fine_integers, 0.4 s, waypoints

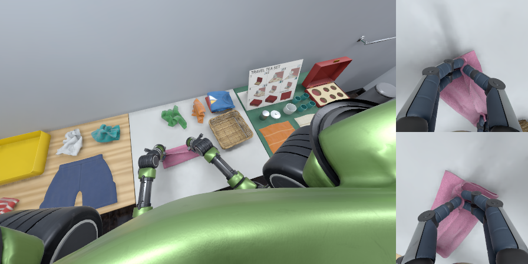R 390 -65 812, 13 0 -99, -79 -61 -10, 0, tips 0 -9 144, 12 7 147, -12 6 147. L 396 137 812, 13 0 -99, 86 -49 11, 0, tips 0 10 145, 12 -5 146, -12 -6 146. Base. Camera 91 -17 1682, 42 -12 -90, -27 -96 0
39008,-6507,81248,-27667,13602,-1751,0,0,-944,14393,1152,719,14654,-1151,587,14674,39571,13742,81220,26542,15509,1690,0,0,971,14489,1152,-520,14631,-1151,-633,14567,0,0,0

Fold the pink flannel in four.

40435,-6422,81140,-27578,13557,-1873,3025,0,-2343,14499,1152,2319,14654,-1152,2308,14661,40483,13547,81118,26484,15478,1805,3095,0,2428,14520,1152,-2327,14635,-1152,-2333,14667,-3,11,3
